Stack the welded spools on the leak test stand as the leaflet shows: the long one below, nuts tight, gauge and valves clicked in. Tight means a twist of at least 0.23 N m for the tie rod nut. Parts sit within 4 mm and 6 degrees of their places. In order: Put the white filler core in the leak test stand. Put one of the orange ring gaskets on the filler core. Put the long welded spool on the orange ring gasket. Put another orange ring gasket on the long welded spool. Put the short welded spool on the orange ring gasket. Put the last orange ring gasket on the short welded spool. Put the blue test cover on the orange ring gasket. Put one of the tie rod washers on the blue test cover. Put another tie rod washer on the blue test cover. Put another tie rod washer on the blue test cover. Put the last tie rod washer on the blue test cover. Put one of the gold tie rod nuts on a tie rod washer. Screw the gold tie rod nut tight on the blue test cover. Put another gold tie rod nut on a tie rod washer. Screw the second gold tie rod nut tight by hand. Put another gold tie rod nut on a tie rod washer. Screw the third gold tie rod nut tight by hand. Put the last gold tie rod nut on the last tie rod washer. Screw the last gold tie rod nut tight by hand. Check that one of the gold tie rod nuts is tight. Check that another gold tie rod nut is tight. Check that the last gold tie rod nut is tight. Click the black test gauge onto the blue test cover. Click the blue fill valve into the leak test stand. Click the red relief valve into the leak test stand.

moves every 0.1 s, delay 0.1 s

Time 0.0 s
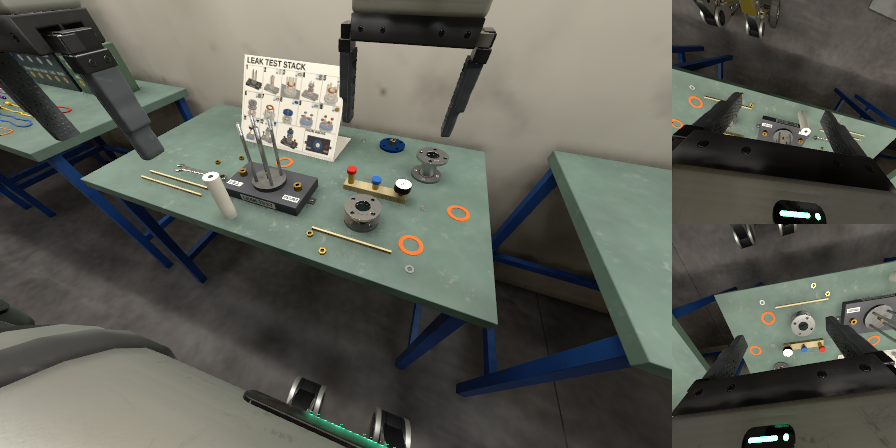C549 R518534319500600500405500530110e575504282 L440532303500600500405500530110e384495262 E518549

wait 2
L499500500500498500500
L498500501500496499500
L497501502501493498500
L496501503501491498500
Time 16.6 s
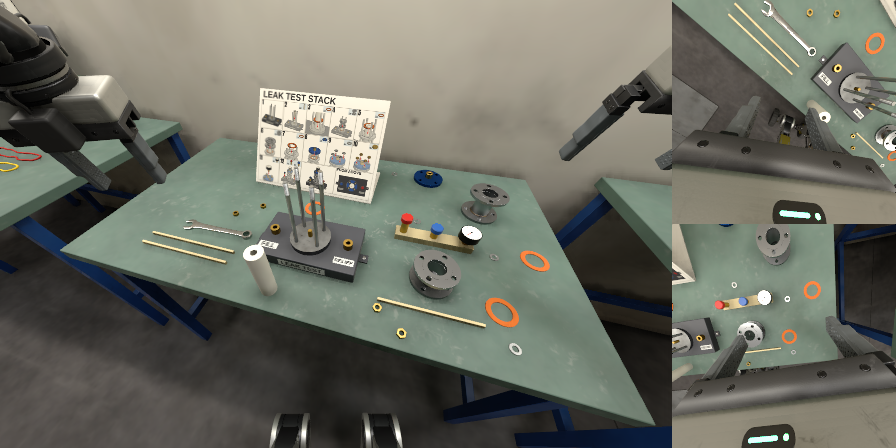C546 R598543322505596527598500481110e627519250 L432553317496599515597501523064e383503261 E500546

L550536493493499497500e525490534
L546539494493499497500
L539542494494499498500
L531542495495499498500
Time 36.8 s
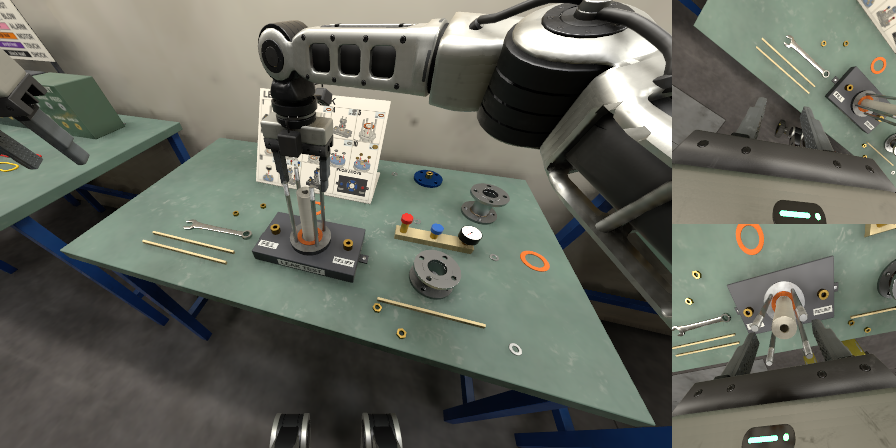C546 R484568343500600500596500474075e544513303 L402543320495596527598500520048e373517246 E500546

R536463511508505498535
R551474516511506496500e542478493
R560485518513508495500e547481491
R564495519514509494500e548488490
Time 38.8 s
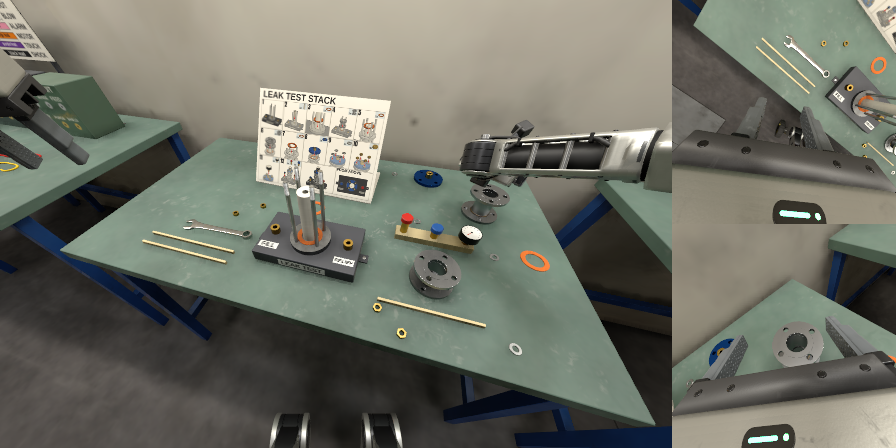C546 R607586378567548557565499424110e602528291 L402543320495596527598500520048e373517246 E500546

R511516503
R504507502
R501502500501500500500
R499500500
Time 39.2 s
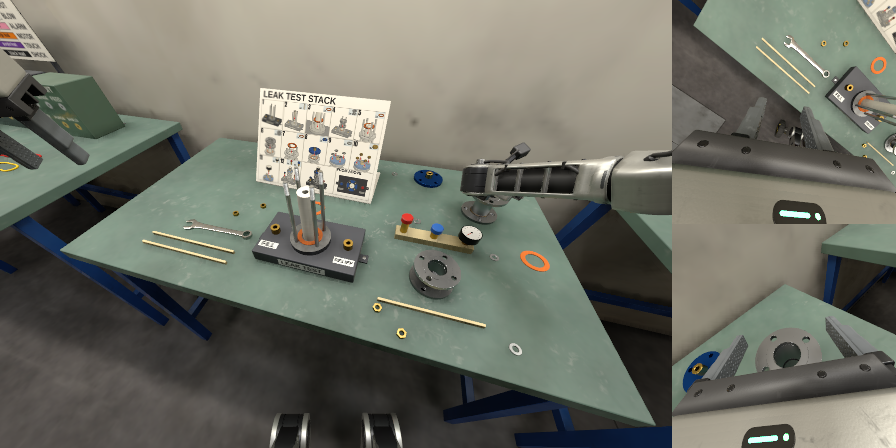C546 R614594380571543556562499422110e600534292 L402543320495596527598500520048e373517246 E500546

hold
hold
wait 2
R498506500
R497513501
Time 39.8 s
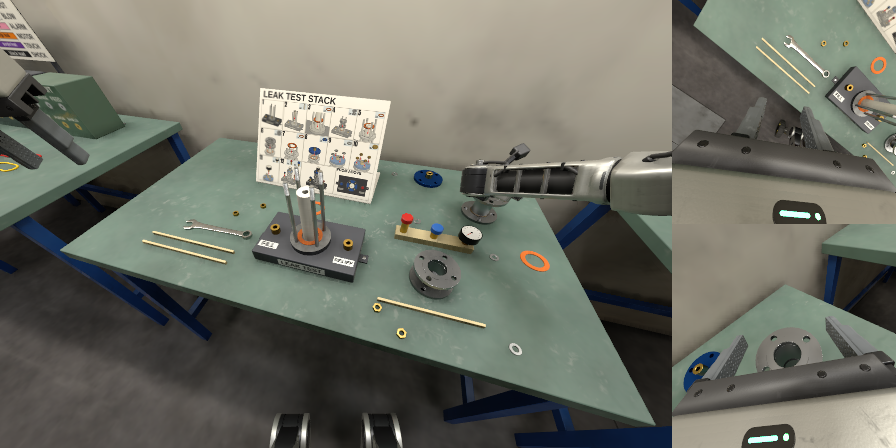C546 R614594380571542556562500422110e600534292 L402543320495596527598500520048e373517246 E500546

R497518501
R498520500
R499516500
R499509500
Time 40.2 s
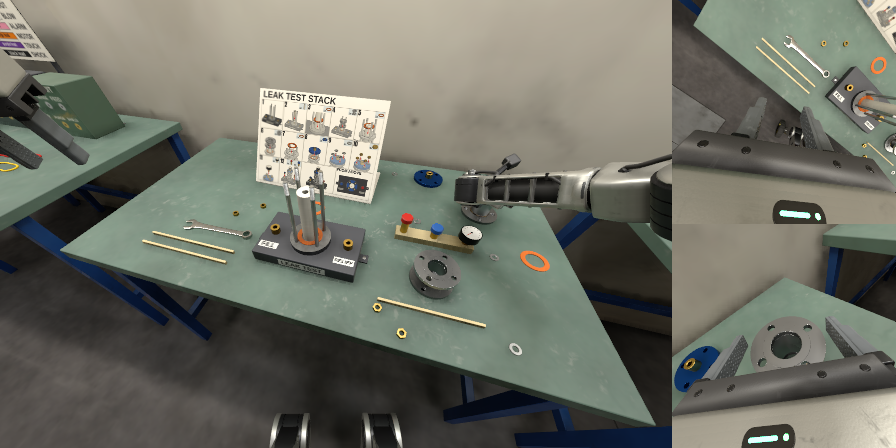C546 R613601380571542556562500422110e597538294 L402543320495596527598500520048e373517246 E500546

R500503500
hold
hold
R500500500499500500460
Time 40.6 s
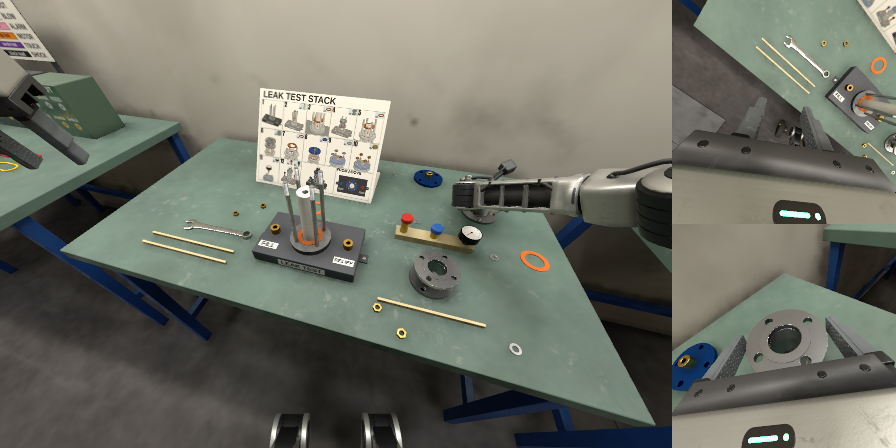C546 R612604380571542556562500422110e597540294 L402543320495596527598500520048e373517246 E500546

R500500500499500500460
R500500500500500500460
R500500500500500500490
R500500500500500500490
R500500500500500500490
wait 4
R500495500
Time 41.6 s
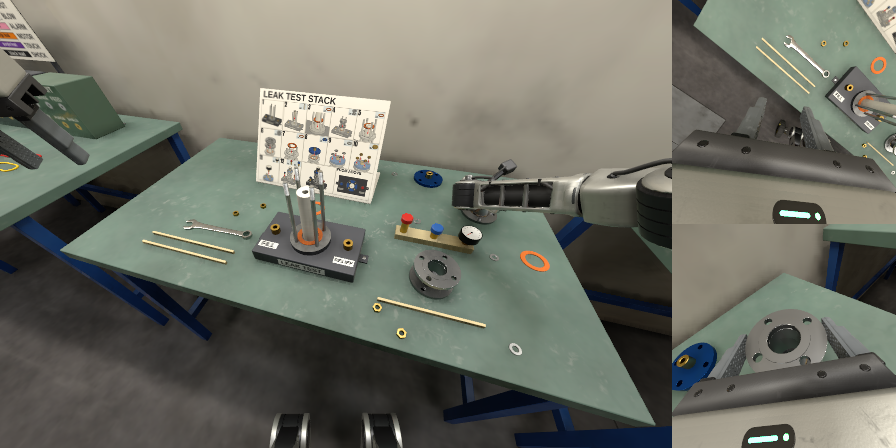C546 R612604380571542556562500422100e597540294 L402543320495596527598500520048e373517246 E500546

R499489500
R494475499500499500500
R488462498501498500500
R479457496501495499500
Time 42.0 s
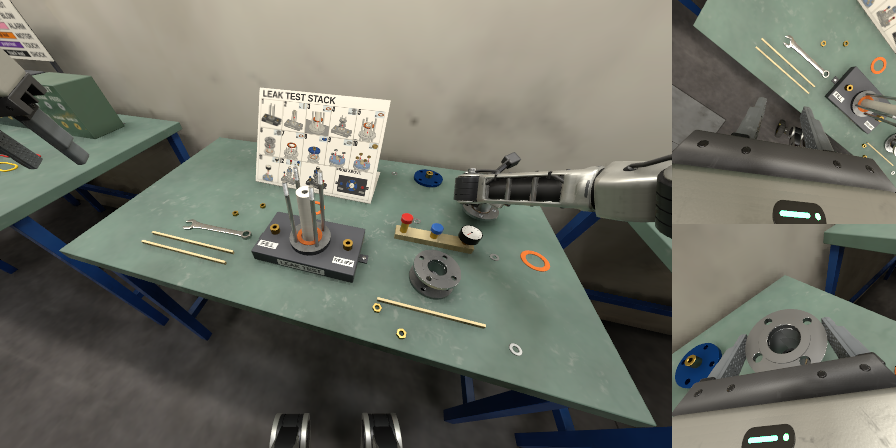C547 R610598379570544557563499423100e598537293 L402543320495596526598500520048e373517246 E500546

R472453494501493499500
R467453493502492500500
R463456492502491500500
R461460492501490499500
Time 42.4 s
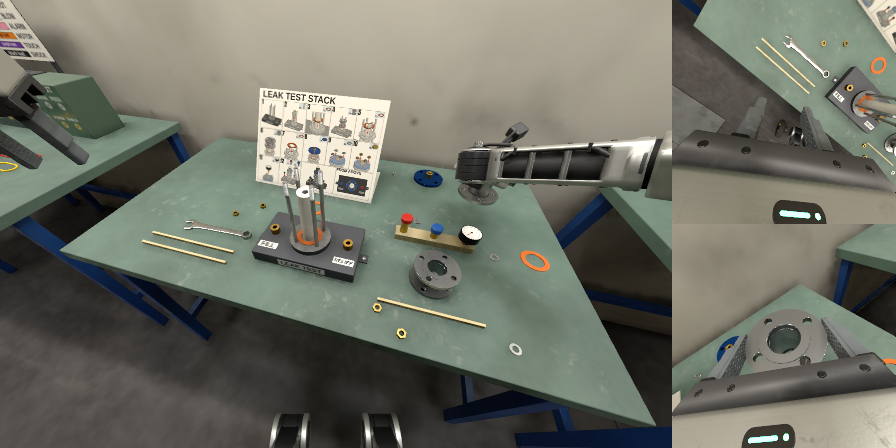C546 R598580376563544564571500430100e603527289 L402543320495596527598500520048e373517246 E500546

R459461492501491499500
R457462491502491500500
R455464490502490500500e494481501
R455465489501490499500e490480503
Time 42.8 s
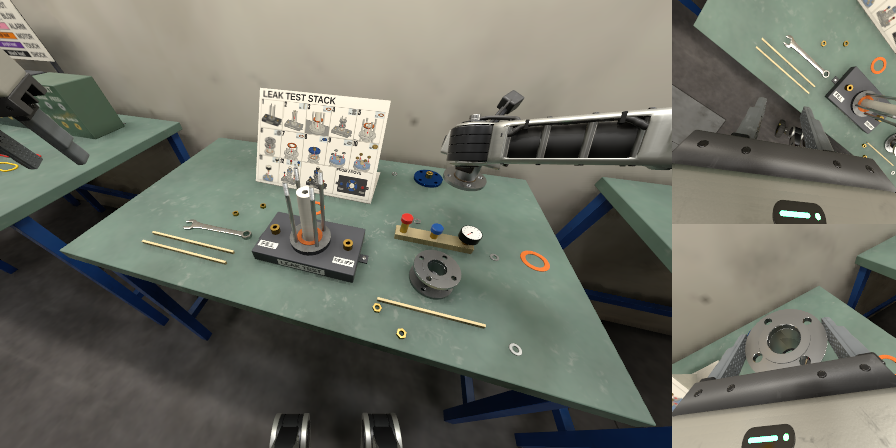C546 R580565372553543573581500441100e604520288 L402543320495596527598500520048e373517246 E500546

R454467489501491499500e489483504
R453468489501491500500e486485506
R452469489502490500500e485484506
R451471488502490500500e482484507
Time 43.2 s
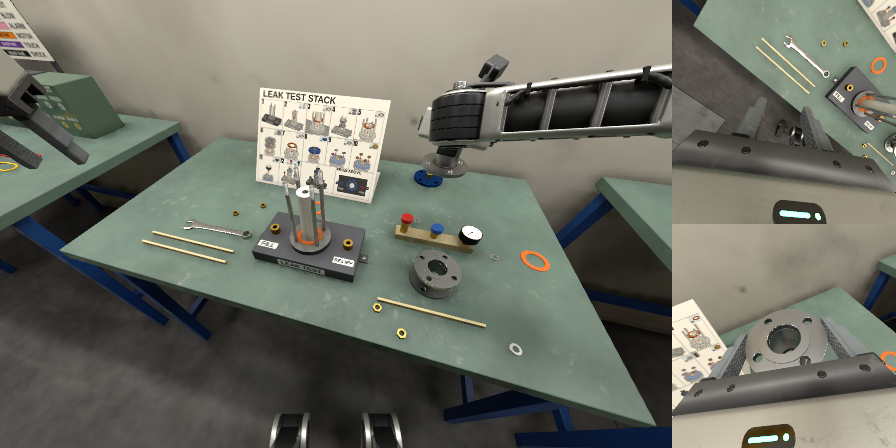C546 R561553367543543579588499452100e599512289 L402543320495596527598500520048e373517246 E500546

R451472488501490500500e480485507
R450474488501490500500e478484507
R450476487501491500500
R450478486501491500500
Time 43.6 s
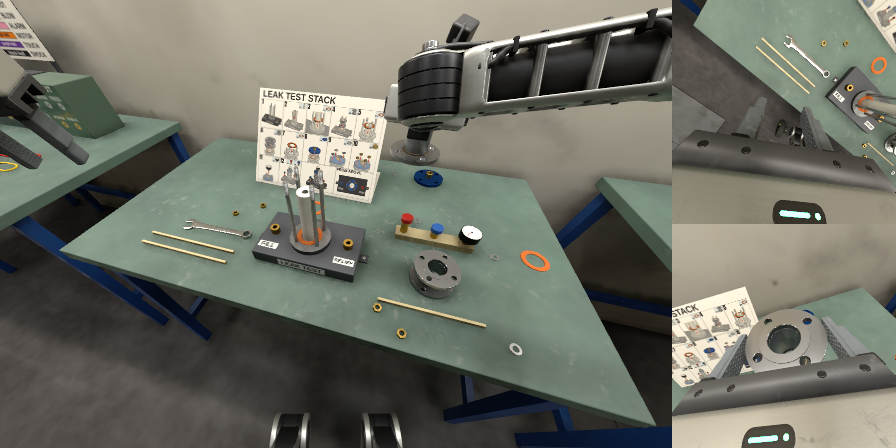C546 R536541361529543585595500468100e588504293 L402543320495596527598500520048e373517246 E500546

R450480486501490500500
R449483487501490500500
R448486486501491500500
R448489486501491500500
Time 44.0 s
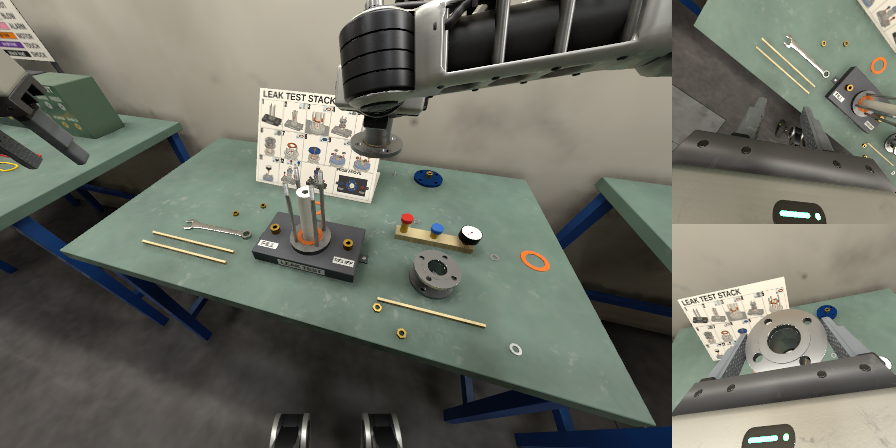C546 R514535355517543589598500481100e575500297 L402543320495596527598500520048e373517246 E500546

R448494485501490500500e467494505
R450502486501491500500e466497505
R453509486501492500500e466504506
R462517489500493500500e471509506
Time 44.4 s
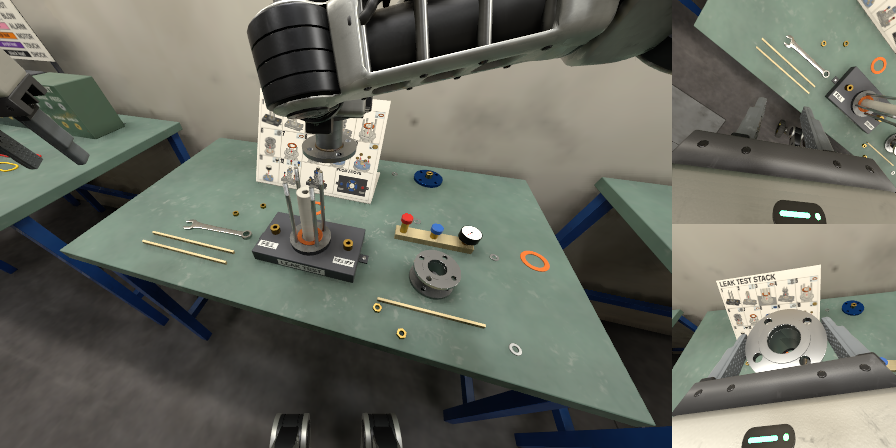C546 R494535349506542590600500493100e564499299 L402543320495596527598500520048e373517246 E500546

R473521492500495500500e479510505
R486517495e486507503
R495509497e493503501
R499502499
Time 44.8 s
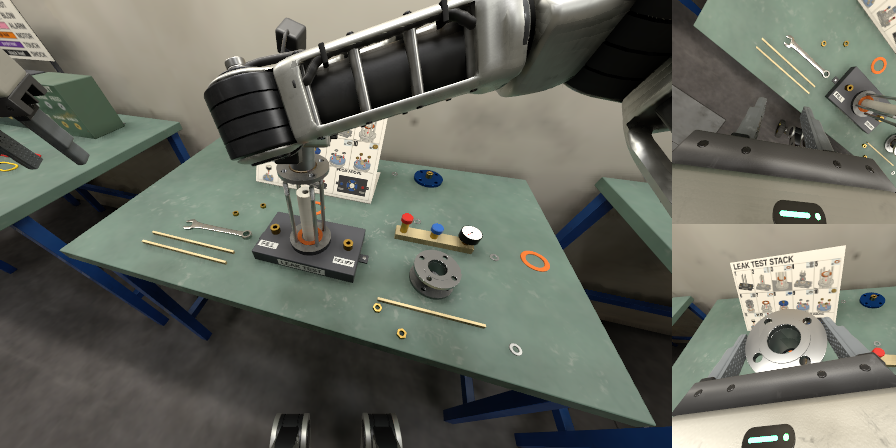C546 R484544346501543590600500499100e554503301 L402543320495596527598500520048e373517246 E500546

R500499499
hold
hold
R501497499501500500500
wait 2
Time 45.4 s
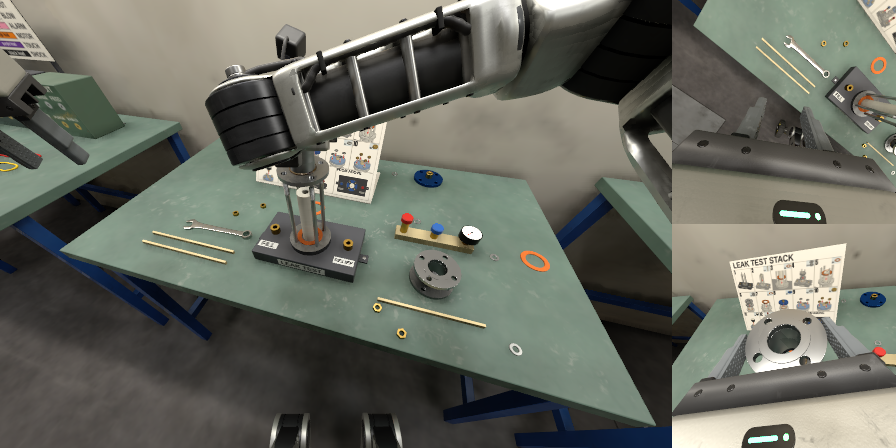C546 R484544346501543590600500499100e553504301 L402543320495596527598500520048e373517246 E500546

hold
hold
hold
R500497498
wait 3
R500498499
R499500500
R499502500
R500503499501500501500
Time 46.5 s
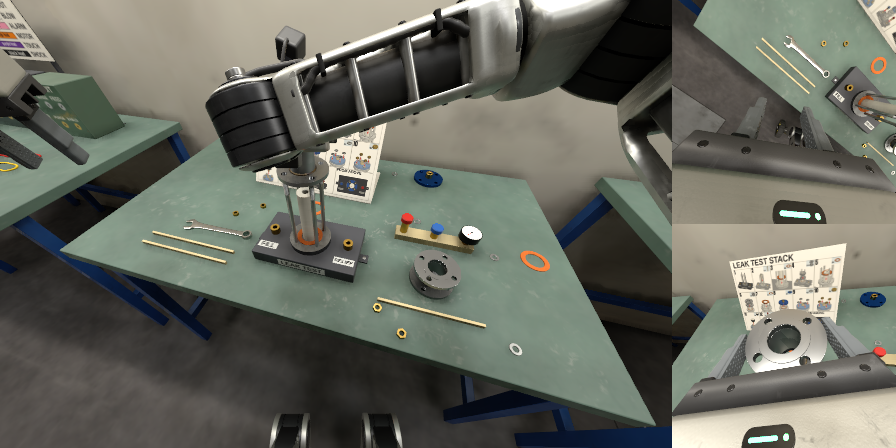C546 R484545346501543590600500499100e553504301 L402543320495596527598500520048e373517246 E500546

R500503499
R500503499501501500500
R500503499
R500503499
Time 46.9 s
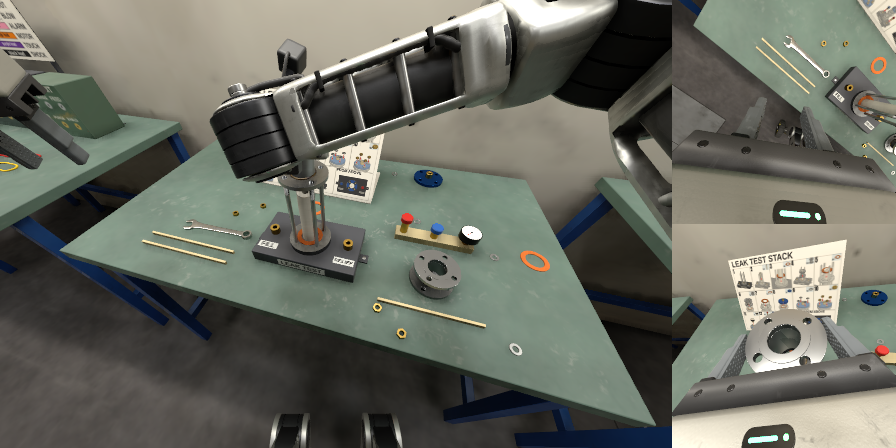C546 R483547346501542591600500499100e553505301 L402543320495596527598500520048e373517246 E500546

R501502499
hold
hold
hold
R500505499
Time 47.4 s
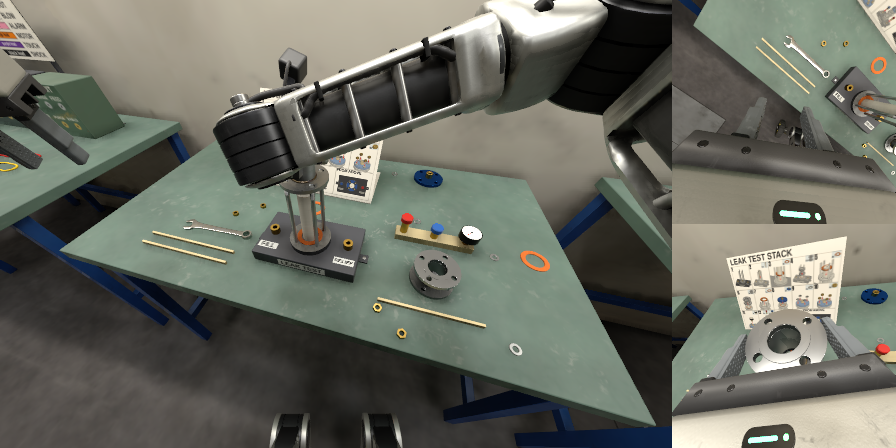C546 R484549346501542591600500499100e552506302 L402543320495596527598500520048e373517246 E500546

R500515499
R500522499
R500524499
R500525499
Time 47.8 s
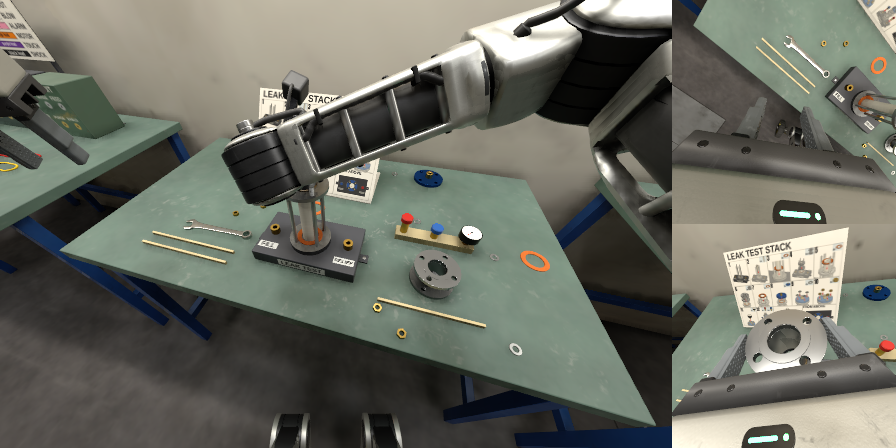C546 R484557346501542591600501498100e551511303 L402543320495596527598500520048e373517246 E500546

R500525499
R500525499
R500525499
R501526500
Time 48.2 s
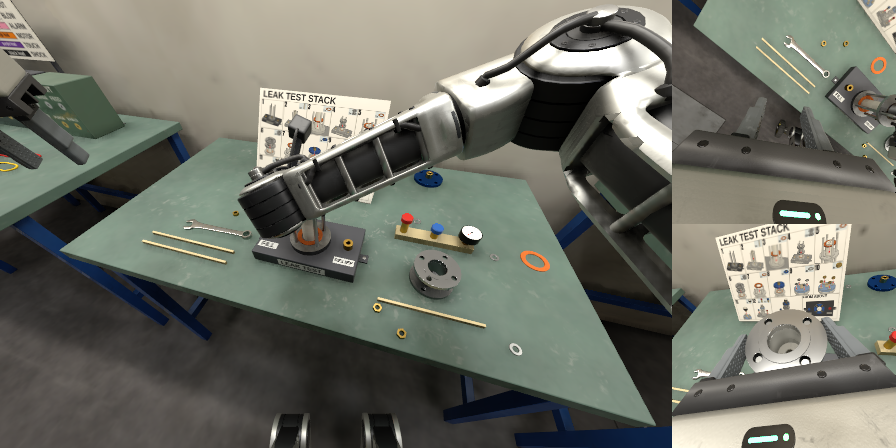C546 R484569346501542591600501498100e548518305 L402543320495596527598500520048e373517246 E500546

R501525499
R501524499
R500524500
R500523500
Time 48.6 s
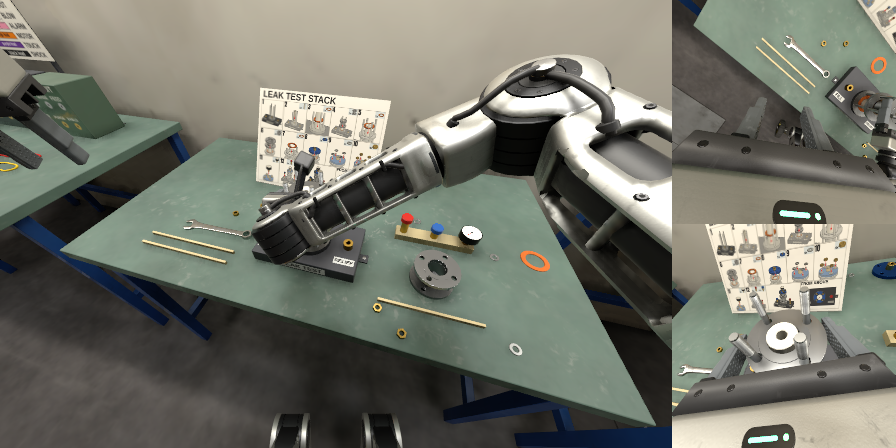C546 R484581346501542591600501499100e546526305 L402543320495596527598500520048e373517246 E500546

R501521500e495510500
R501514499
R501506500
hold
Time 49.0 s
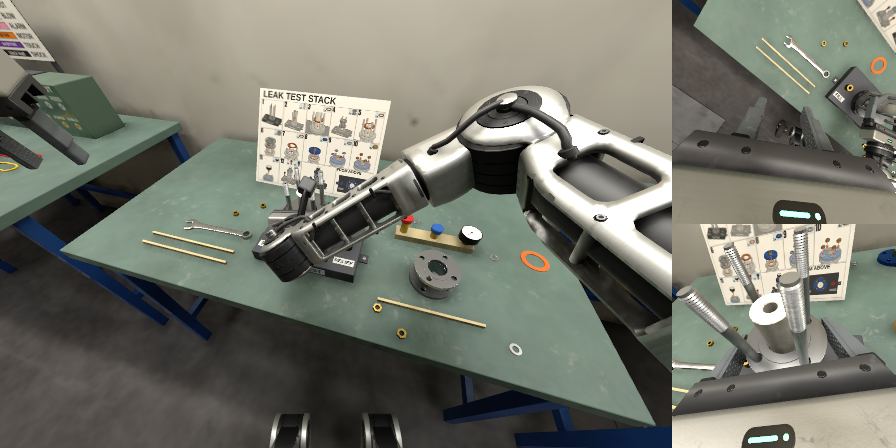C546 R484589346501542591600501499100e544529305 L402543320495596527598500520048e373517246 E500546

hold
hold
R501499500500500500514
hold
R500501499
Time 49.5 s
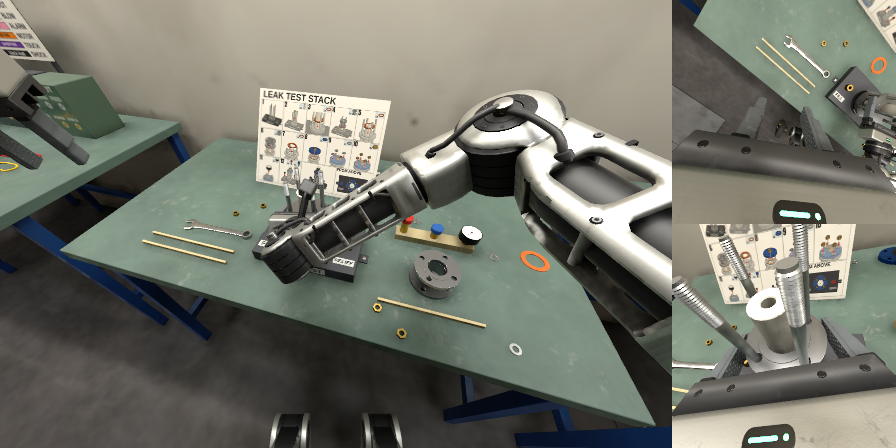C546 R484590347501542591600501499110e545530306 L402543320495596527598500520048e373517246 E500546

hold
hold
hold
hold
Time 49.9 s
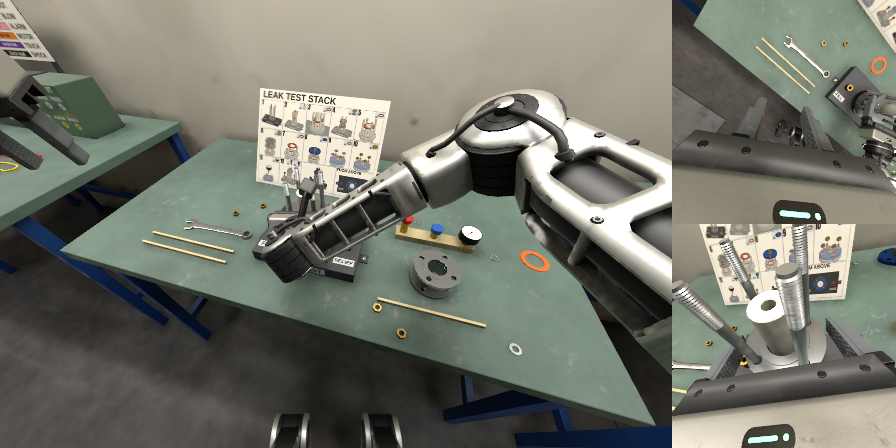C546 R484590347501542591600501499110e544530306 L402543320495596527598500520048e373517246 E500546

hold
hold
R500501500
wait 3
R500498494
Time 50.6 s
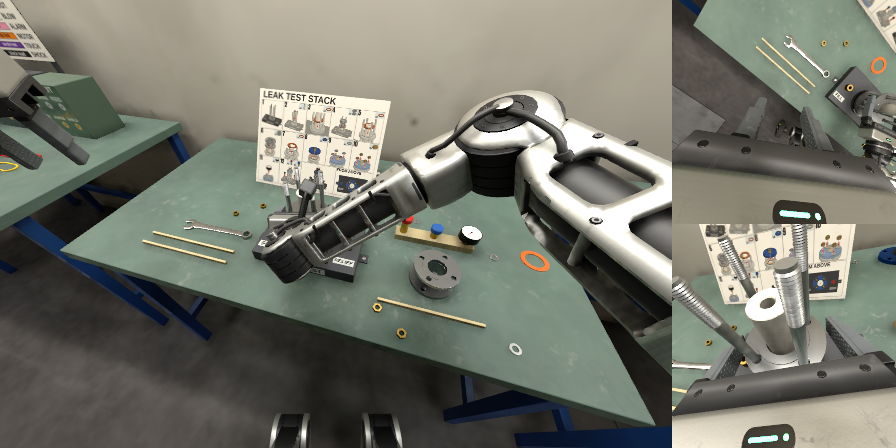C546 R484590347501542591600501499110e544530306 L402543320495596527598500520048e373517246 E500546

R499494487
R499488478
R499483469498501500500
R498475465492504500500
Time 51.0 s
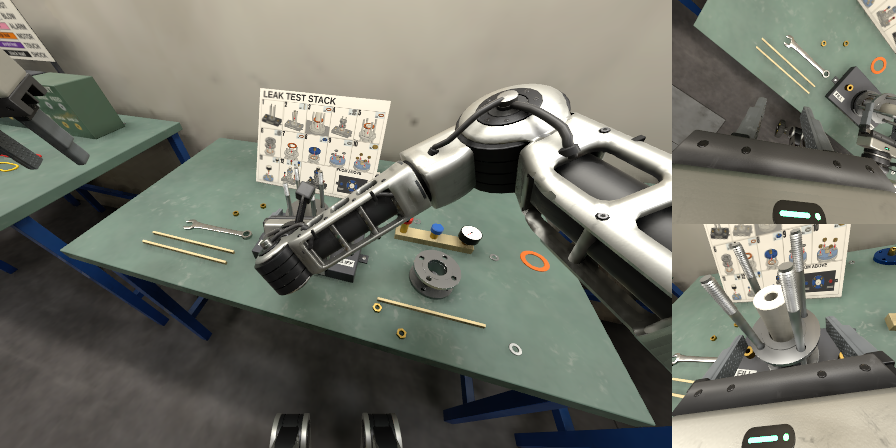C546 R483587339501543590600501499110e544528305 L402543320495596527598500520048e373517246 E500546

R499468465485507501472
R507464466478510502500e507470497
R519462467474512503500e517456494
R534468470472513505500e536457493
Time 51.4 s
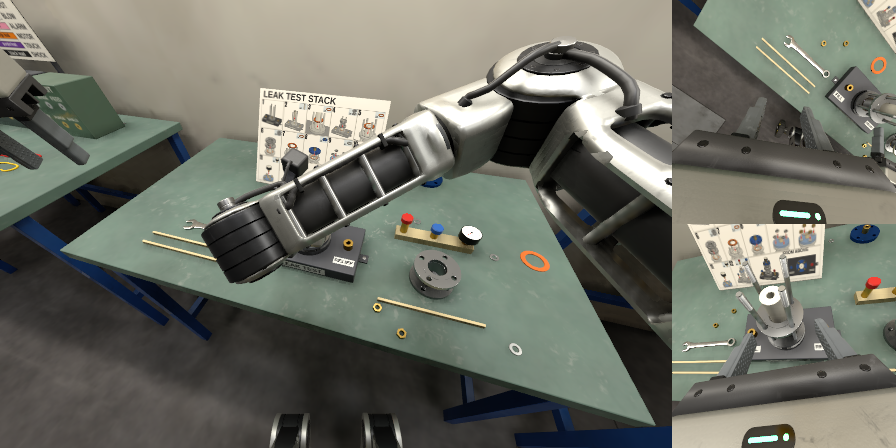C546 R487570322511568572599501485082e548514304 L402543320495596527598500520048e373517246 E500546

R548478475471513506500e554473493
R557489482471514508500e567495493
R561497487472514509500
R561503491473513510500
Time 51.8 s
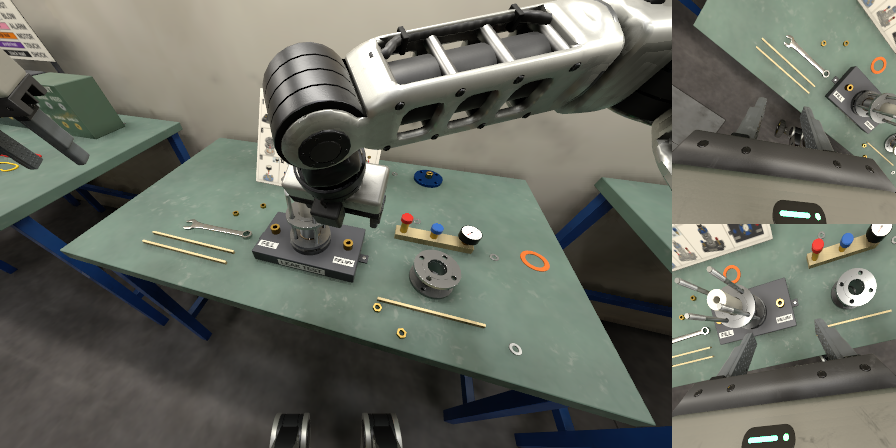C546 R507564314513591540594501467082e567508302 L402543320495596527598500520048e373517246 E500546

R561508494474512511500
R562511497479510509500
R561512500485507507500
R560513502492504504500e547516461
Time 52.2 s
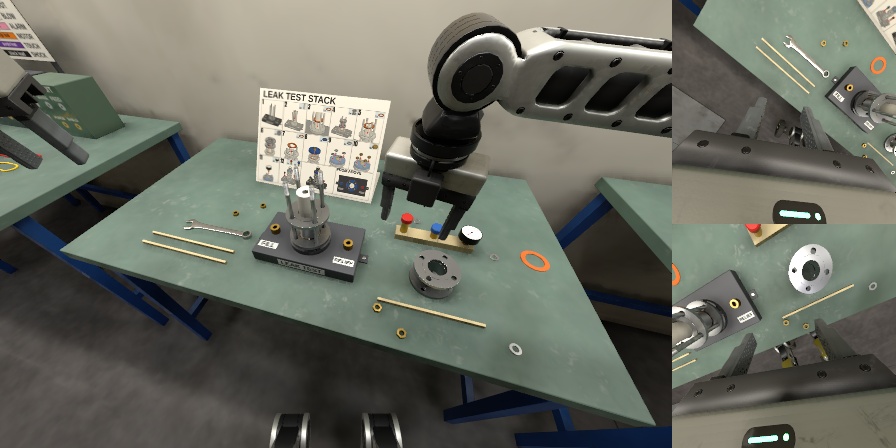C546 R534568312503600506588500453082e599519292 L402543320495596527598500520048e373517246 E500546

R560515505496502502500e539511460
R560517507
R560519508
R560520509
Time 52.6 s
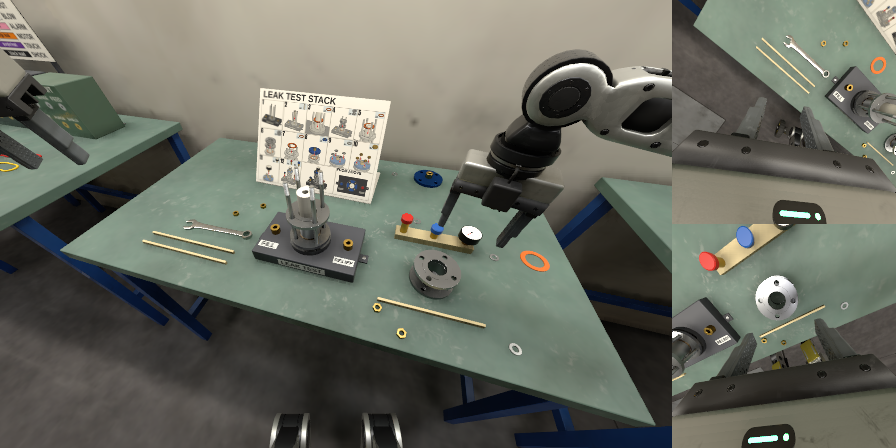C546 R561575315499600500587500450082e617525274 L402543320495596527598500520048e373517246 E500546

R559521510
R558522511
R557524511
R556525511
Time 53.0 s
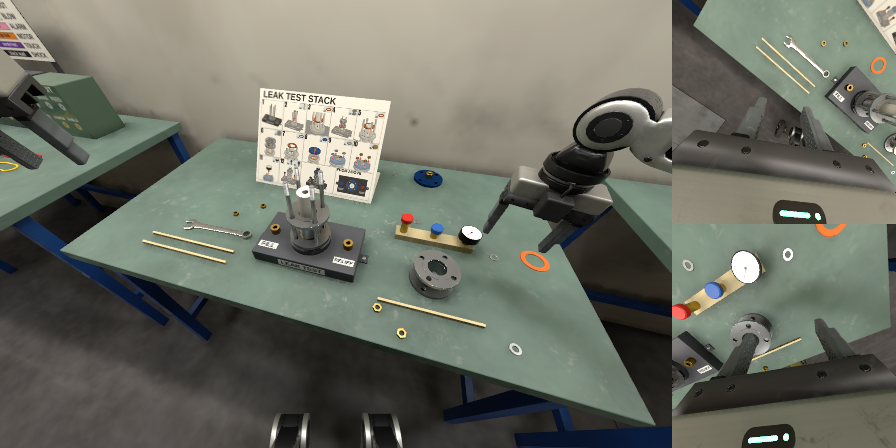C546 R587584320500600500587500450082e625530260 L402543320495596527598500520048e373517246 E500546

R555527512
R553530514
R551532516
R545535517
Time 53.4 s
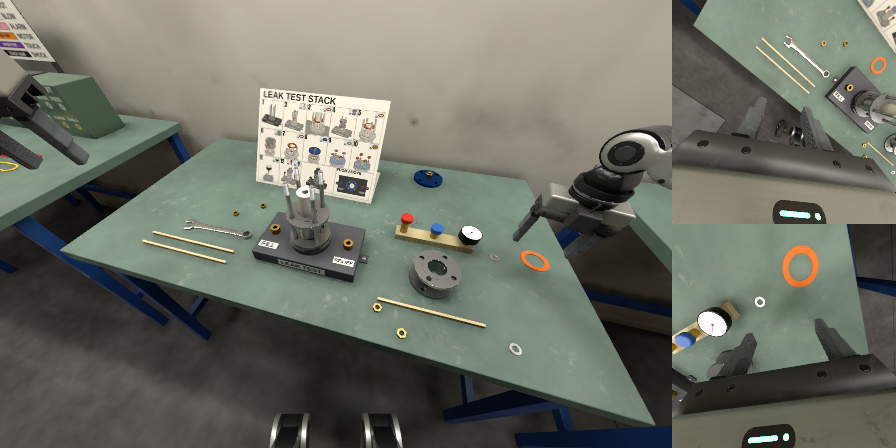C546 R611597325500600499587500450082e627533255 L402543320495596527598500520048e373517246 E500546

R536536518
R524529515
R512520510
R504510506e497500506
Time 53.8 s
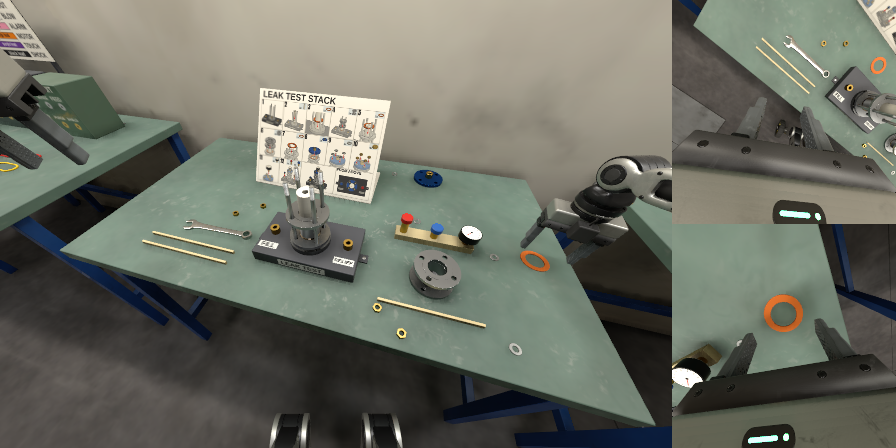C546 R626611332500600499587500450082e624538261 L402543320495596527598500520048e373517246 E500546

Le500497498
hold
hold
hold
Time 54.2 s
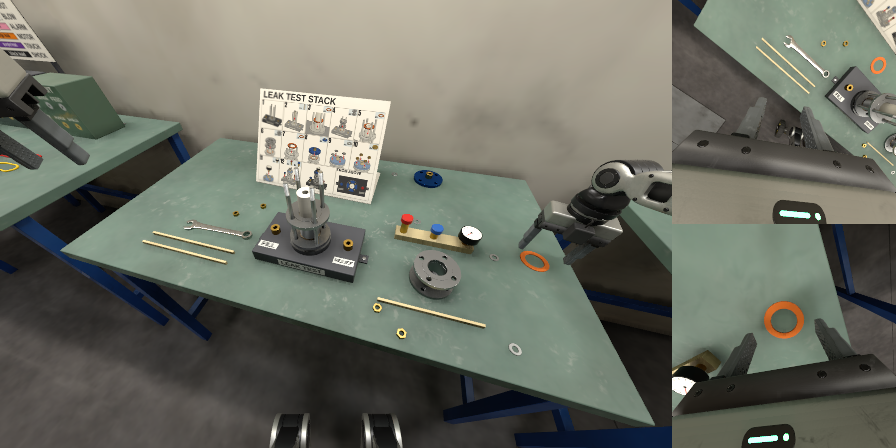C546 R626613333500600500587500450082e623537264 L402543320495596527598500520048e373516246 E500546

hold
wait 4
R500499501
hold
hold
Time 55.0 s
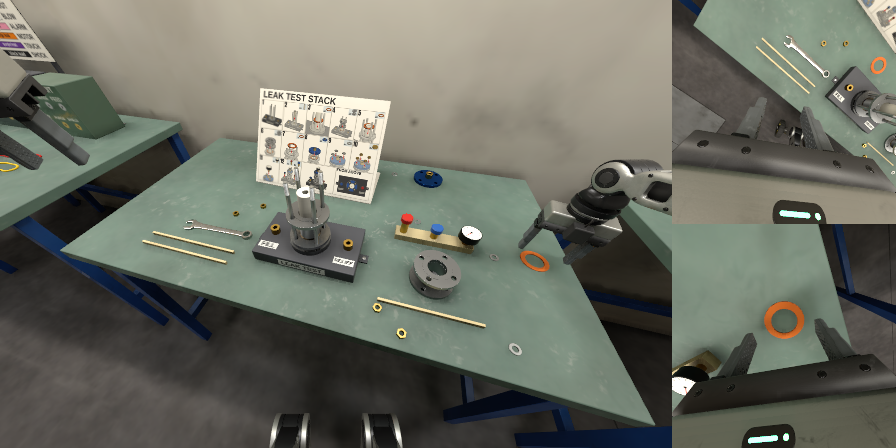C546 R626612333500600500587500450082e623537264 L402543320495596527598500520048e373516246 E500546

hold
R500506500
R501512500500501500500
R501517500
R501519501
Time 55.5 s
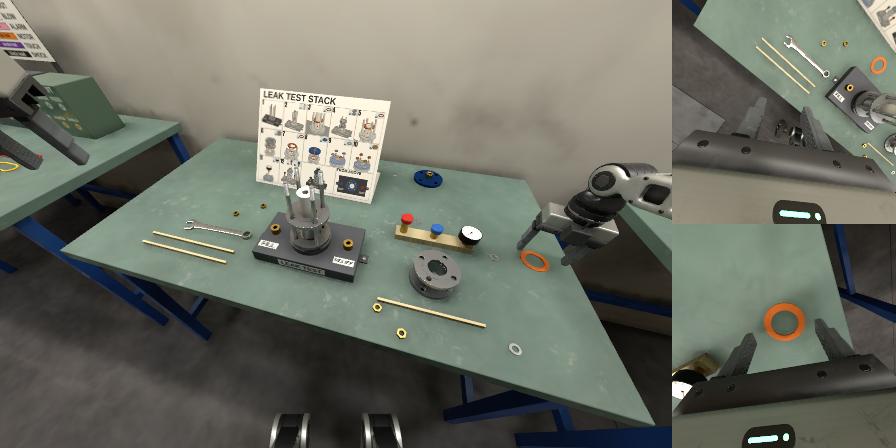C546 R626615333500600500586500450082e623538264 L402543320495596527598500520048e373516246 E500546

R501514501
R500507500
hold
hold
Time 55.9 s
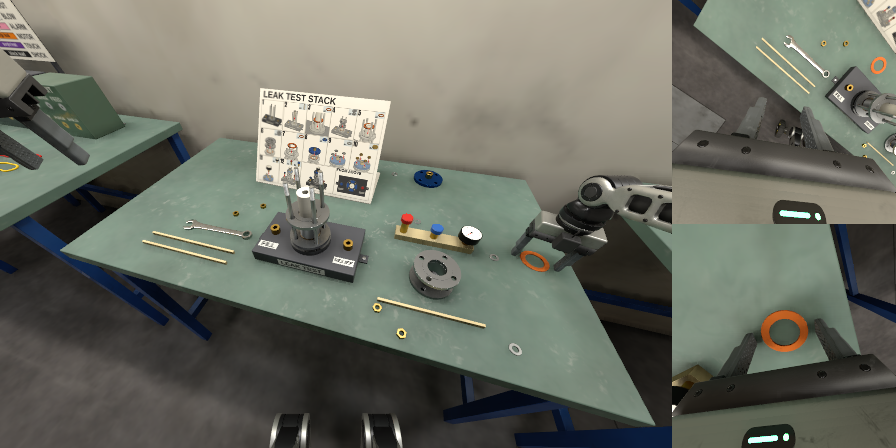C546 R626621333500600500586500449082e622541266 L402543320495596527598500520048e373516246 E500546

hold
R500500500500500500478
hold
hold
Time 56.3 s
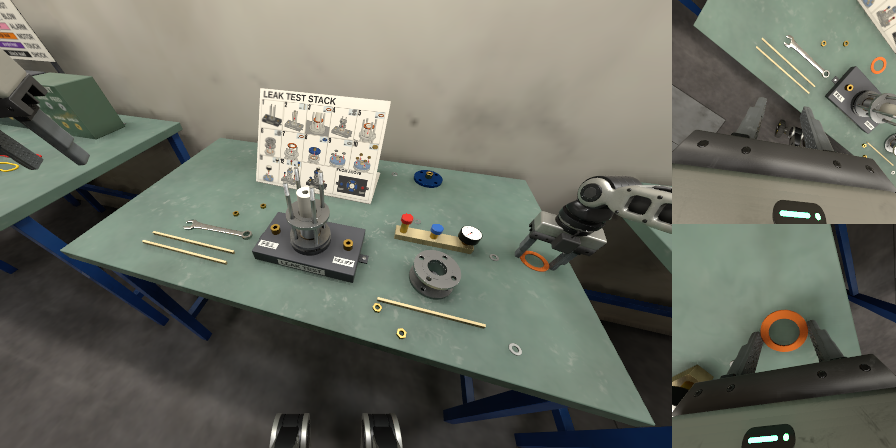C546 R626621333500600500586500449063e622541266 L402543320495596527598500520048e373516246 E500546

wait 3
R500495500
R498488500
R491475501
R483463502500499500500
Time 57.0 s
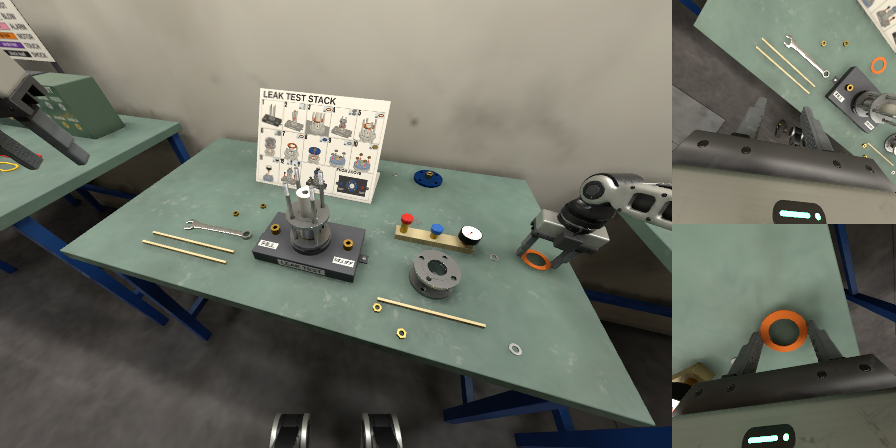C546 R626619333500600500586500450063e622540265 L402543320495596527598500520048e373516246 E500546

R471455502500498500500
R461453503500497500500
R454455504500497500500
R450458504499497501500
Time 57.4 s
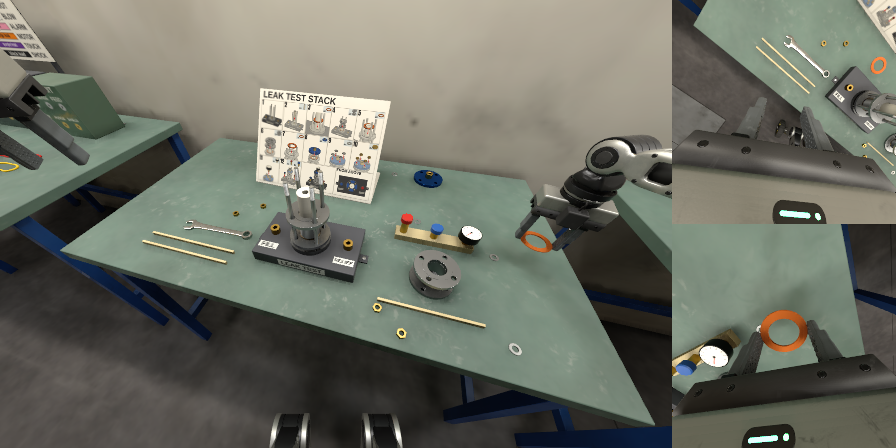C546 R614600334500600501588500452063e624535263 L402543320495596527598500520048e373516246 E500546

R447461504499497501500
R445463504500497500500e488487521
R444465504500497500500e486485523
R443467504499497500500e481486528
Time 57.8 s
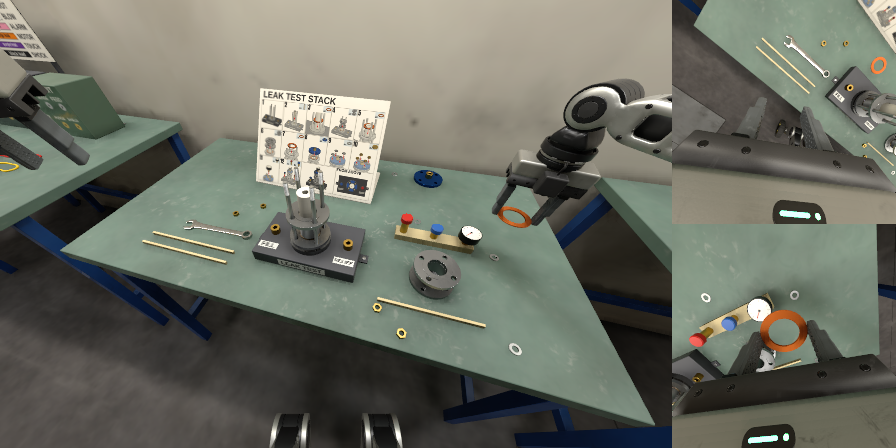C546 R591582336500600501590500456063e620530270 L402543320495596527598500520048e373516246 E500546

R442469504499497501500e477486530
R441471505500496501500
R440473504500496500500
R439474504500497500500
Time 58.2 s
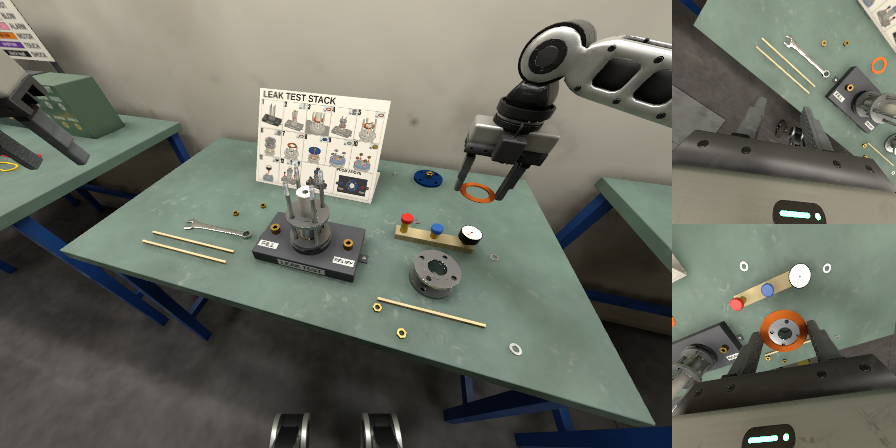C546 R565568337500600500592500461063e611523282 L402543320495596527598500520048e373516246 E500546

R438476505500497501500
R438479505500497500500e456484527
R438481505500497500500e452483524
R437483505500497501500e449486521
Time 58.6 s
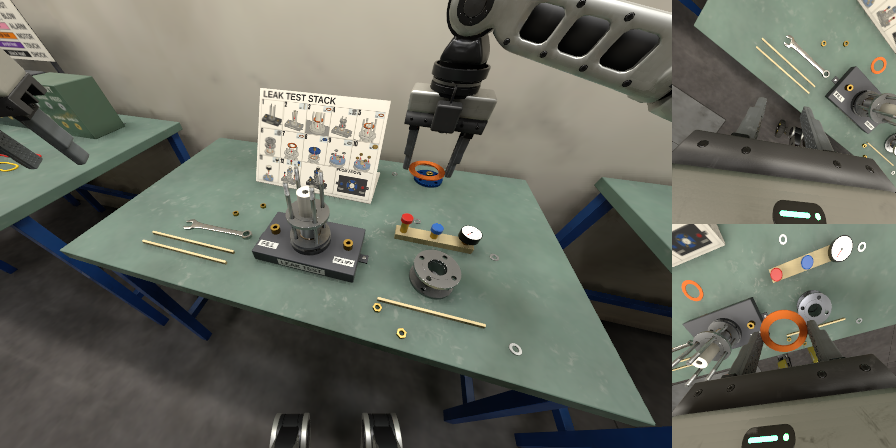C546 R538557339500600500594500465063e593517295 L402543320495596527598500520048e373516246 E500546

R436488505500496501500e447491517
R435492505501496500500e442492513
R436500505501497500500e441496509
R438508505500497500500e442502504
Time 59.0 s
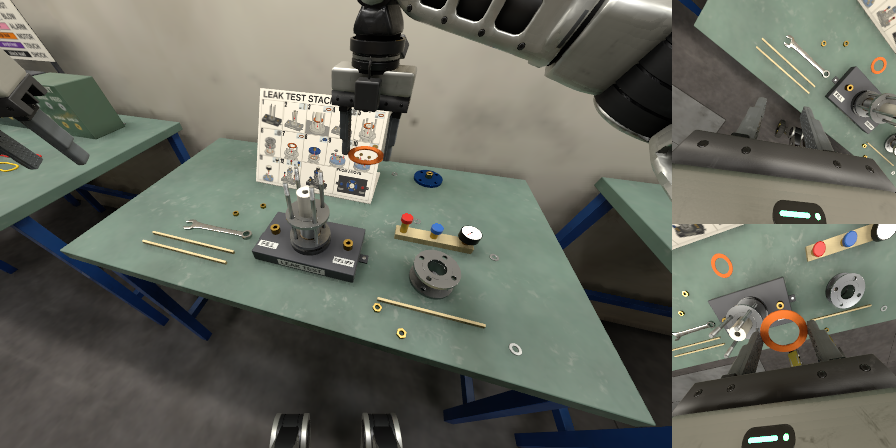C546 R509551341500600500595500470063e568512303 L402543320495596527598500520048e373516246 E500546

R448518504e449508502
R461525503501498501500e464512501
R478522503501499501500
R492515502
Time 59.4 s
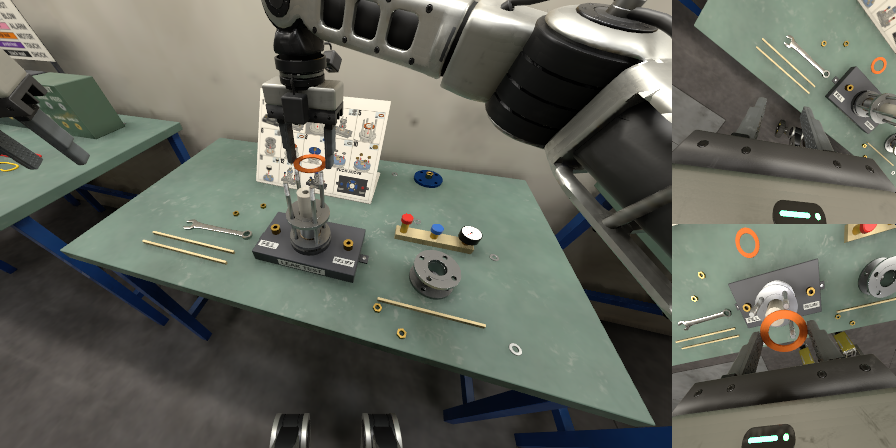C546 R486558342500600499596500474063e546515304 L402543320495596527598500520048e374516246 E500546

R498507501
hold
hold
hold
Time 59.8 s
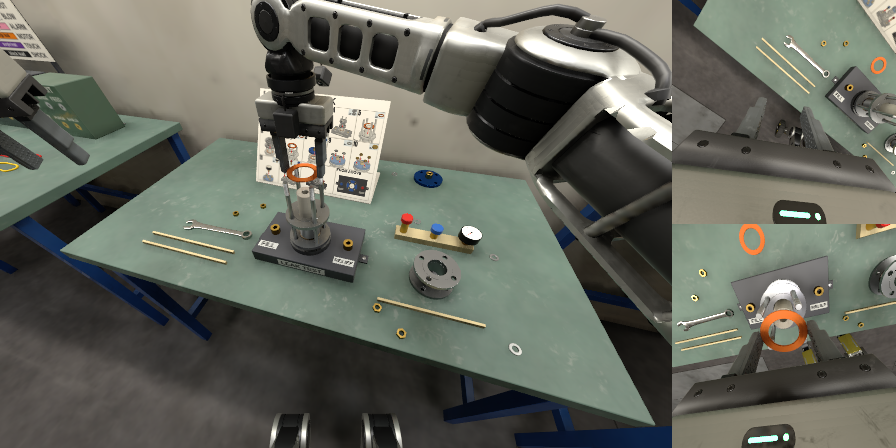C546 R484562343500600500596500474063e544517304 L402543320495596527598500520048e373516246 E500546

hold
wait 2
R500504501
R500507501
R500510500
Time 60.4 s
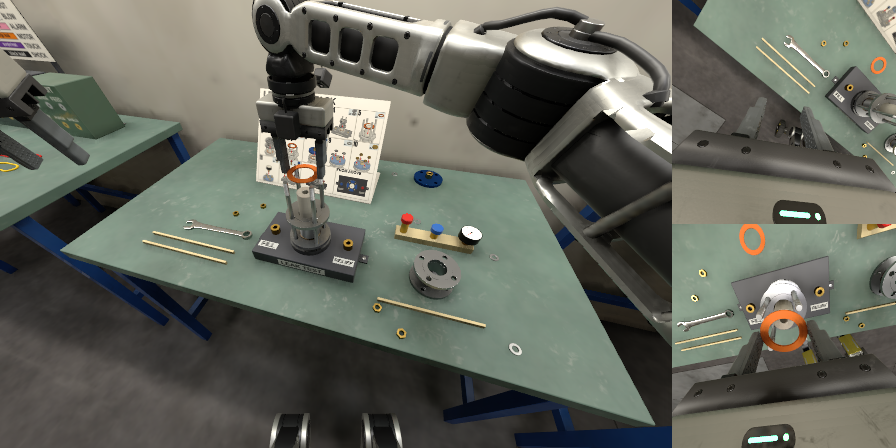C546 R483564343500600500596500474063e544518304 L402543320495596527598500520048e373516246 E500546

R500512500
R500517500
R500522500
R500523500
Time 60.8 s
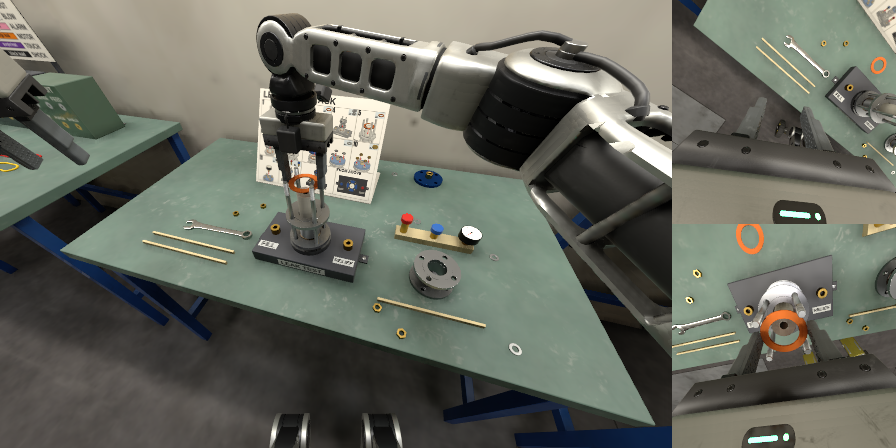C546 R483571343500600500596500474063e545522305 L402543320495596527598500520048e373516246 E500546

R500522500
R500523500
R500524500e500508501
R500519500e499506501
